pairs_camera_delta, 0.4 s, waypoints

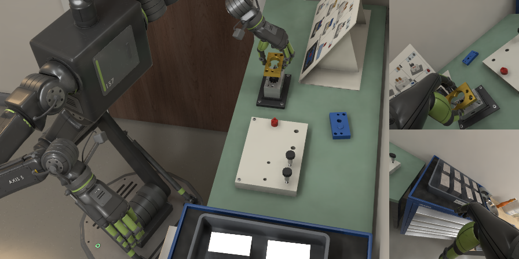R -171 217 1306, 10 66 74, 82 37 -44, 96, tips 15 -12 123, 21 106 124, 4 106 125, -13 107 122, -28 104 102. L 244 -206 1735, 10 66 74, -96 -13 25, 44, tips 15 -17 124, 23 -76 126, 6 -76 125, -10 -42 56, -22 -42 51. Base. Camera 1302, -10 -66 -74

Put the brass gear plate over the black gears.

R: position x=+0 y=+0 z=+0 thumb thumb_x=+0 thumb_y=+0 thumb_z=+0 | L: position x=+1 y=+3 z=+3 rotation rx=-0.6 ry=+0.1 rz=+1.0 grip=-15 thumb thumb_x=+3 thumb_y=-36 thumb_z=-11 index index_x=-2 index_y=+19 index_z=-4 middle middle_x=+0 middle_y=+17 middle_z=-5 ring ring_x=+0 ring_y=+0 ring_z=+0 little little_x=+1 little_y=+0 little_z=+0 | base forward=+0 left=+0 turn_left=+0.0
